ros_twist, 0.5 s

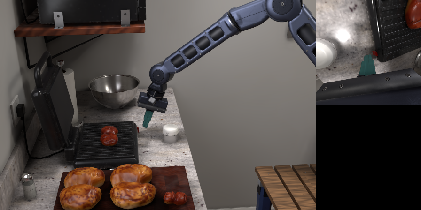R 475 689 53, 0 31 -95, 0 95 31, 0. Camera -1015 737 798, 91 -6 -41, -7 -100 -2

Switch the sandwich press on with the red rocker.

twist: {linear: {x: 0.001, y: 0.014, z: -0.038}, angular: {x: 0.00, y: 0.00, z: 0.00}}
gripper: {position: 0.000}
